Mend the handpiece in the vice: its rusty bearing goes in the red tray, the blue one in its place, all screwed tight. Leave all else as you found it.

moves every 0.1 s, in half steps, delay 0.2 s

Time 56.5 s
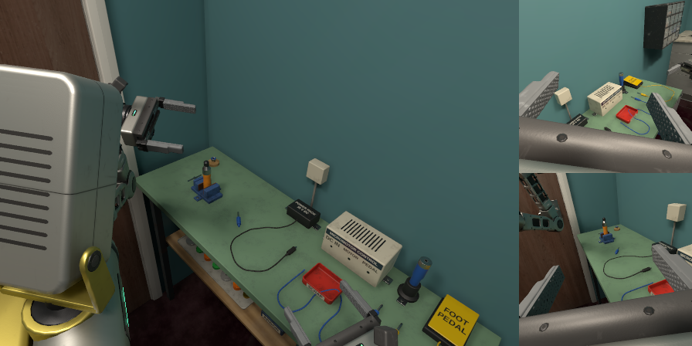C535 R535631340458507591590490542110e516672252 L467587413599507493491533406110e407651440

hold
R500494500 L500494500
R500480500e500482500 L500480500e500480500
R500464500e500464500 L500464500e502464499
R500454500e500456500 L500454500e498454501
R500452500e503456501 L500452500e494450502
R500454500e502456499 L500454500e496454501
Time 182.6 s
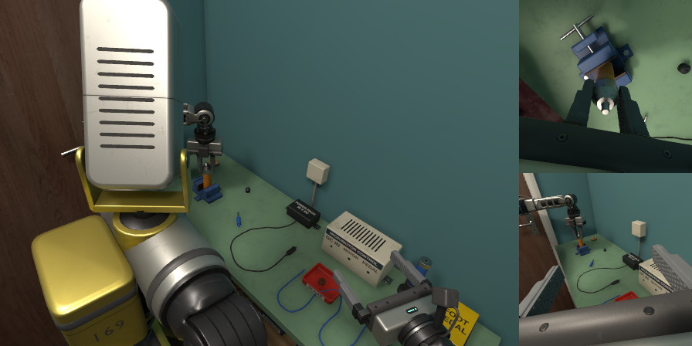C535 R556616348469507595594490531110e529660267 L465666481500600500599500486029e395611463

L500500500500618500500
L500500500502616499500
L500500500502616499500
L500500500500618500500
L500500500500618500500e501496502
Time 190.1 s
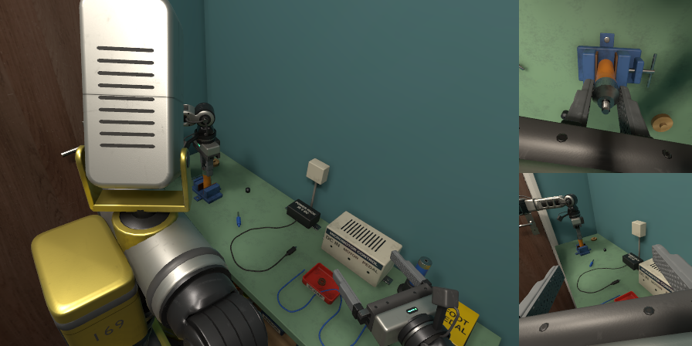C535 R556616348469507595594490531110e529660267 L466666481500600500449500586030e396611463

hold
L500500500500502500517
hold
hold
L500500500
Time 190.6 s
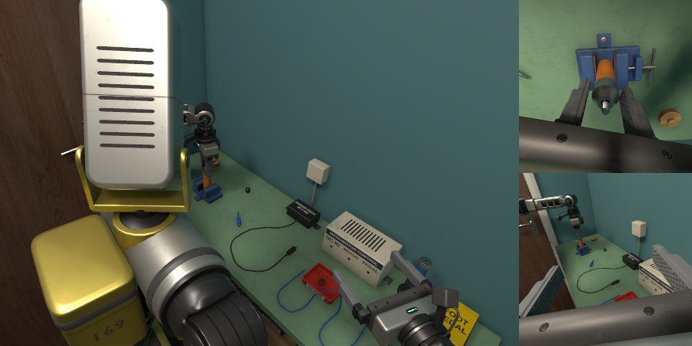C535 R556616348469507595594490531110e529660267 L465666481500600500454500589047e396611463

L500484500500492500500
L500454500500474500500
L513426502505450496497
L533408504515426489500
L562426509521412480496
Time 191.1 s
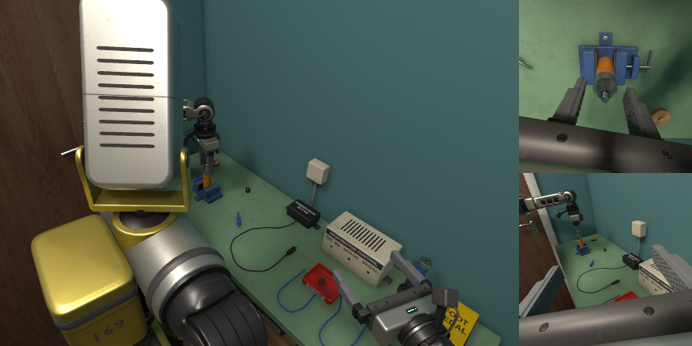C535 R556616348469507595594490531110e529660267 L466659481500600501442500581047e396610463

L593466513520408470500e552496523
L609512517515408463500e558504521
L600552515510408459500
L580582511501410460500
L559598508491412465500
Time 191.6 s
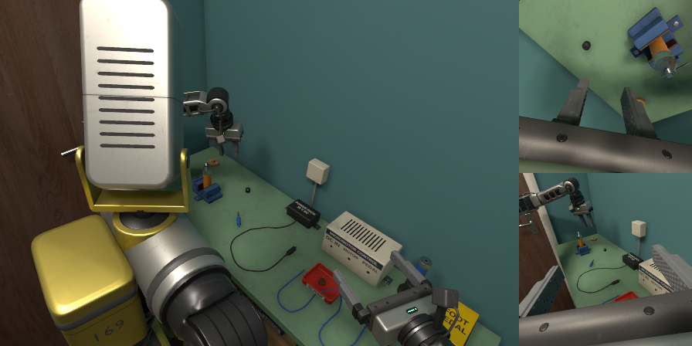C535 R556616348469507595594490531110e529660267 L488650484516596523402513512041e406609467

L540600506481412468497
L522594503480412471500
L511580503480412471500
L504564501480412471500
L500540500484432478500
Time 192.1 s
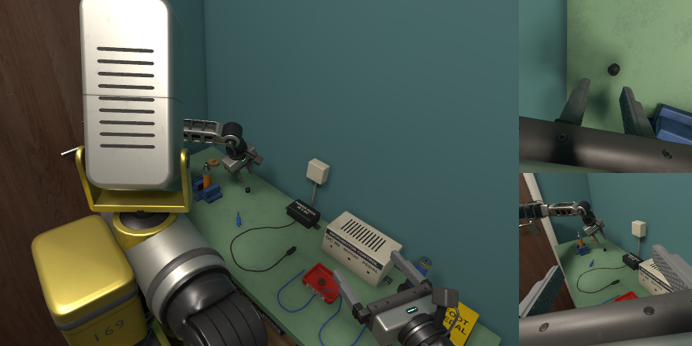C535 R556616348469507595594490531110e529660267 L500675485522593528434536434038e416619468

L500516500492468490500
L500504500
hold
hold
L501508504487500511500
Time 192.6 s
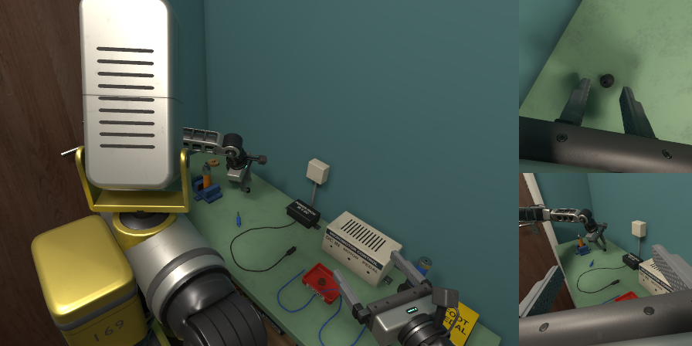C535 R556616348469507595594490531110e529660267 L501682485523593528470534411038e416623468

L504514507472500522500
L506520506466500526500
L506524504468500525500
L503526503477502518500
L501528502487502511500
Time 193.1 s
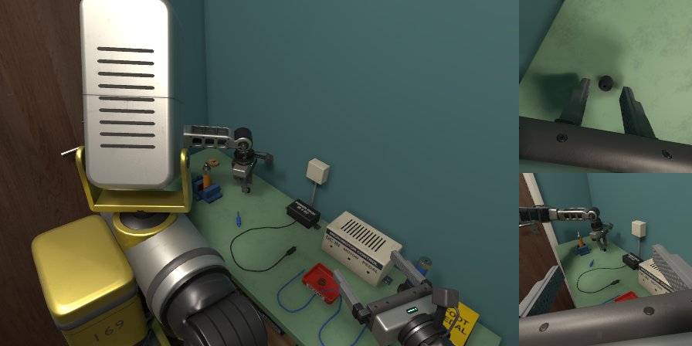C535 R556616348469507595594490531110e529660267 L501686486508599509466511407038e425625468

L498518501
hold
L500500500
hold
L500500500500500500462
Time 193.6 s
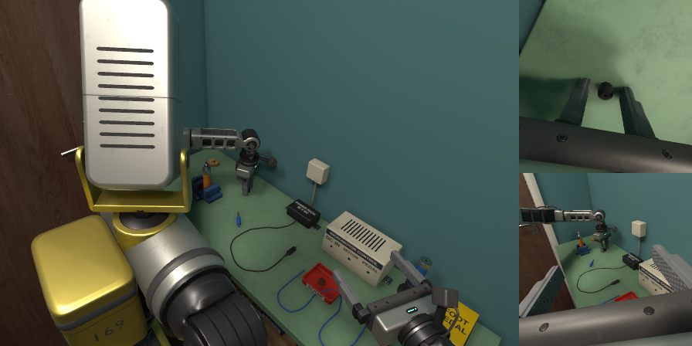C535 R556616348469507595594490531110e529660267 L502690487500600500465500406038e432627468

hold
hold
hold
L500496500500494500500
L500476500504466494500
L500452500511436488500
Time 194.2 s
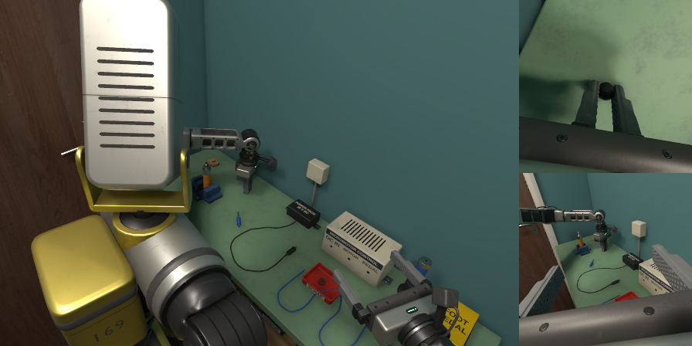C535 R556616348469507595594490531110e529660267 L502690487500600500465500406017e432627468

L496434499516414478500
L489424499518402471500e440472503
L482422497513398464500e432470499
L475422496510398459500
L464426493499400465500
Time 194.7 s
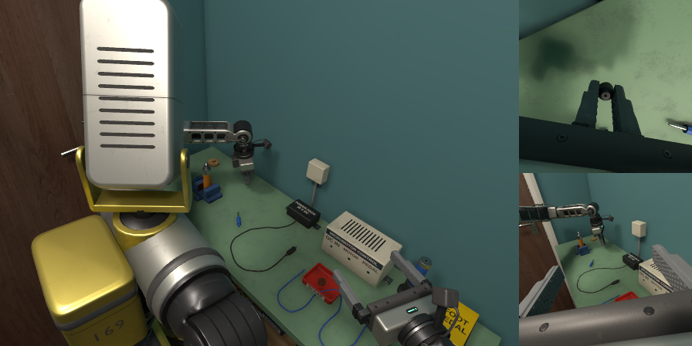C535 R556616348469507595594490531110e529660267 L500676487512598515527511404017e422622469

L455430492488400470500
L446438490483400474500
L437448489479402475500
L432462487479402475500
L432474487479400480500
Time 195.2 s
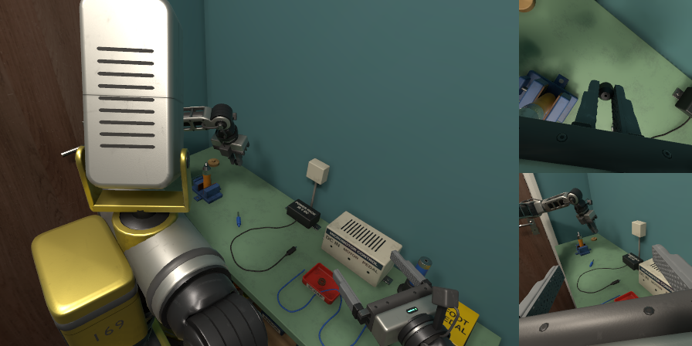C535 R556616348469507595594490531110e529660267 L490656485520593529594490469017e407616467

L435484488470400487500
L442494490462400494500
L451504493461398498500
L460512494465398501500
L473520496473406502500
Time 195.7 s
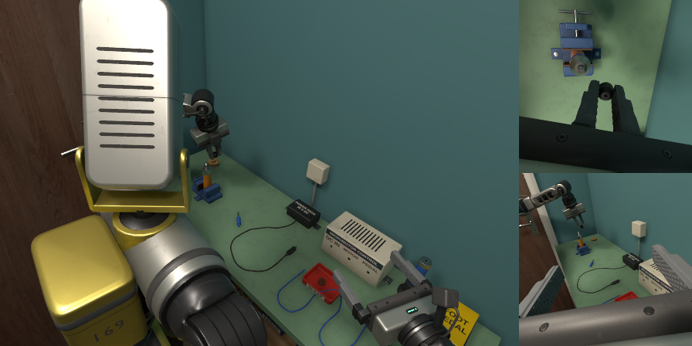C535 R556616348469507595594490531110e529660267 L472649482510598519576480561017e396612463

L487522498480422504500
L497516499491454503500
hold
L499500498500498500500
hold
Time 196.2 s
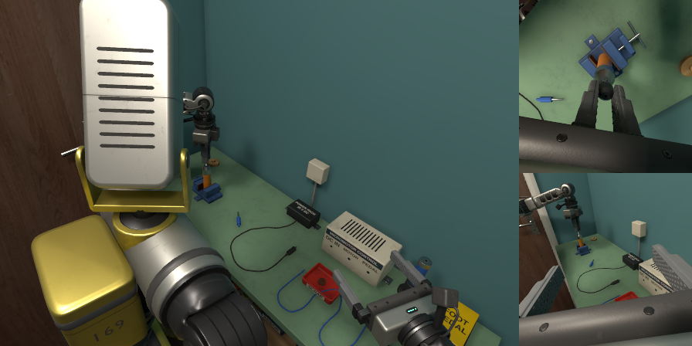C535 R556616348469507595594490531110e529660267 L465654481500600500512500599017e397613463

L500500500
L502508499
L502516499
L500518500
L500514500500508500500
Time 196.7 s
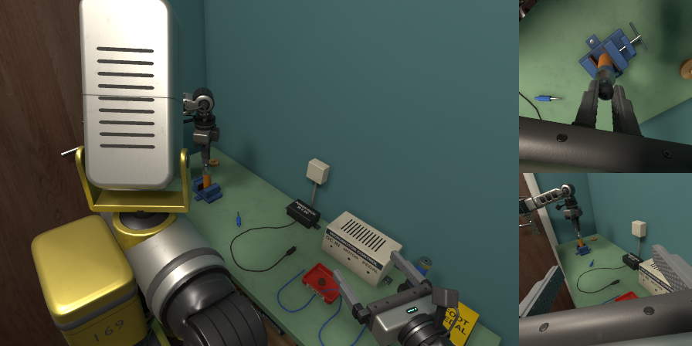C535 R556616348469507595594490531110e529660267 L465655481500600500511500599017e397613463

L500506500500548500500
L498504501500592500500e498492501
L498504501500612500500
L499504503500616500500
L499504503500616500500
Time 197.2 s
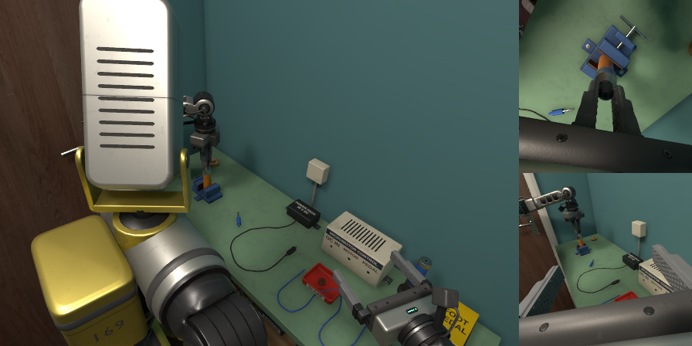C535 R556616348469507595594490531110e529660267 L466657481500600500536500593017e396612463

L499504503502614499500
L499504503502614499500
L501504502500616500500
L501504502500616500500
L501504502500616500500
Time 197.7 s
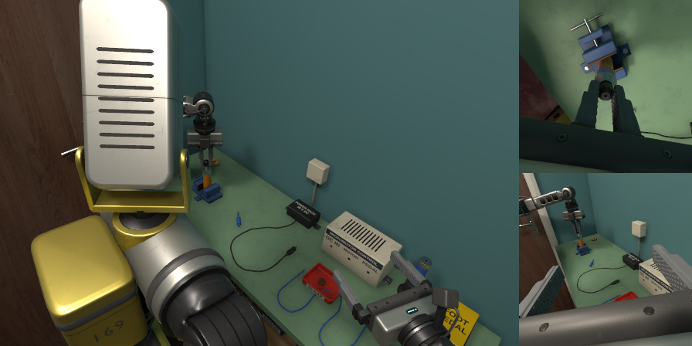C535 R556616348469507595594490531110e529660267 L465657480500600500600500501017e396612463

L501504502500616500500
L501504502500616500500
L503504501500616500500
L503504501499616498500
L503504501499616498500
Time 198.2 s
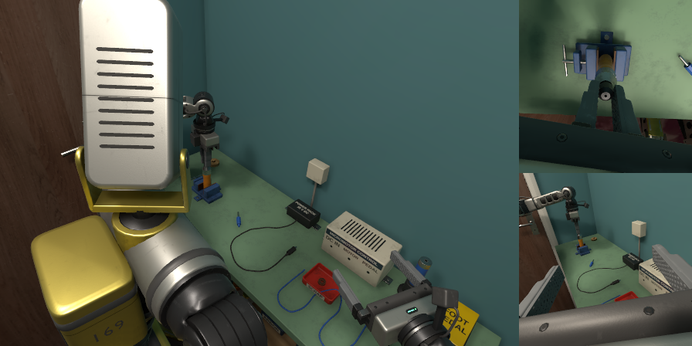C535 R556616348469507595594490531110e529660267 L465657481500600500546500411017e396613463

L503504501500616500500
L503502501500616500500e498496501
L502502499499614498500
L502502499500614500500
L502502499500616500500
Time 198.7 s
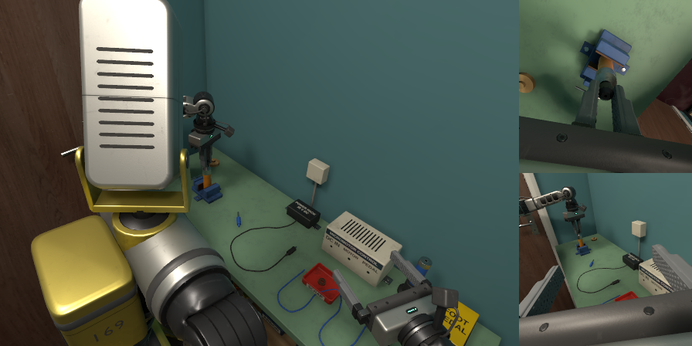C535 R556616348469507595594490531110e529660267 L465657481500600500442500419017e396612463

L502502499500616500500
L502502499500616500500
L502500499500616500500
L500500500500614500500
L500500500500614500500
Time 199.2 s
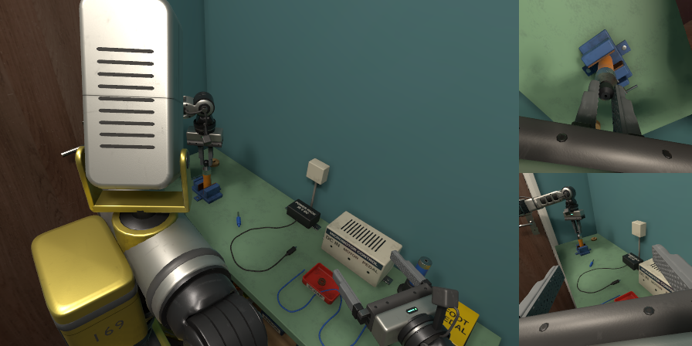C535 R556616348469507595594490531110e529660267 L465657481500600500401500514017e396613463

L500500500500608500500
L500500500500568500500
hold
hold
hold
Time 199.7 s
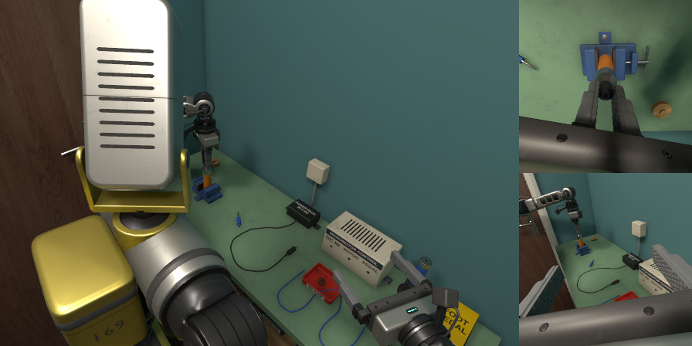C535 R556616348469507595594490531110e529660267 L466657481500600500453500588017e396613463

L498500501500500500510
hold
L500500500
hold
L500500500500474500500
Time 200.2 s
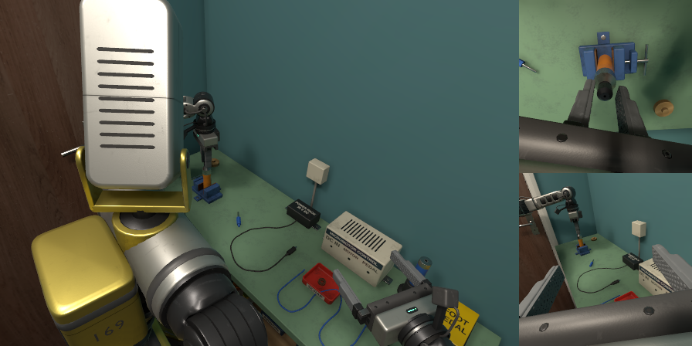C535 R556616348469507595594490531110e529660267 L465657481500600500454500589027e396613463

L500500500500426500500e498494501
L500500500500394500500
L500498500500384500500
L500500500500382500500
L500500500500384500500
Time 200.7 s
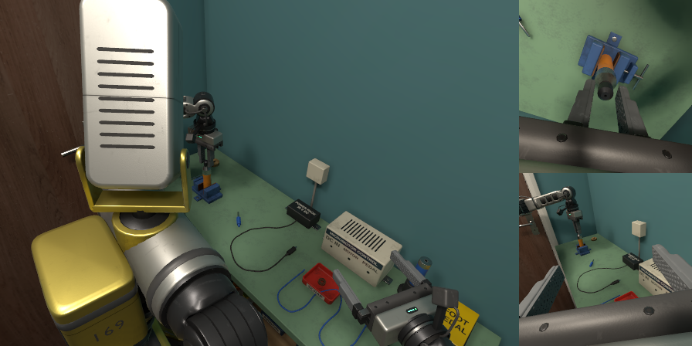C535 R556616348469507595594490531110e529660267 L465657481500600500413500549027e396612463

L500500500499384498500
L500500500499382498500
L500500500500382500500
L500500500500384500500
L500500500500384500500
